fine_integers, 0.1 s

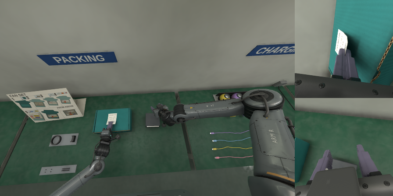R 483 -85 194, 63 23 -74, 34 -94 0, 55. L 392 272 120, 88 1 -47, -47 0 -88, 0. Base. Camera 222 -4 899, 44 -3 -90, -6 -100 0
48306,-8503,19442,-27806,-4879,-10642,5524,39230,27229,11968,-15612,15543,-9327,33,0,0,0

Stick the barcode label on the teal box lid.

48328,-8486,19446,-27804,-4879,-10645,5524,39131,27234,11268,-15608,15551,-9321,109,5,6,0
